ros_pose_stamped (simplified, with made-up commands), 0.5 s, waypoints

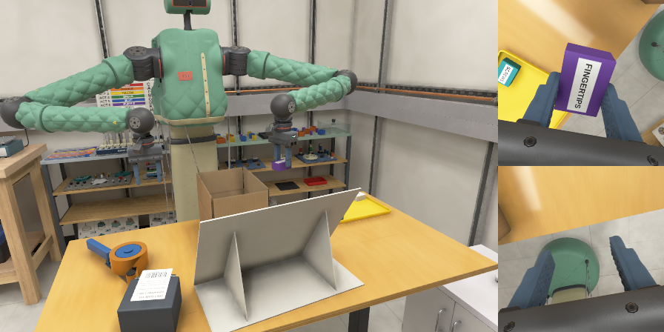R 621 -260 202, 0 0 -100, 0 -100 0, 60. L 678 226 222, 0 0 -100, -94 -34 0, 43. Base. Camera 1733 -239 570, -91 29 -30, 31 95 -3
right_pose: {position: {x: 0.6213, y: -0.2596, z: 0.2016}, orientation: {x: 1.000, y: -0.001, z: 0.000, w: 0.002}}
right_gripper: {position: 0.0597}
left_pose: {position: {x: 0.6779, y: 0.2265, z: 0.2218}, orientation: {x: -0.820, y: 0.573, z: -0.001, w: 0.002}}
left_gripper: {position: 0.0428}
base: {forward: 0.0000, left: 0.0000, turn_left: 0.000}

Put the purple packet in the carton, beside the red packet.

right_pose: {position: {x: 0.6219, y: -0.2612, z: 0.2012}, orientation: {x: 1.000, y: -0.001, z: 0.000, w: 0.001}}
left_pose: {position: {x: 0.6824, y: 0.0300, z: 0.2644}, orientation: {x: -0.751, y: 0.661, z: -0.002, w: 0.000}}
left_gripper: {position: 0.0330}
base: {forward: 0.0000, left: -0.0001, turn_left: 0.000}
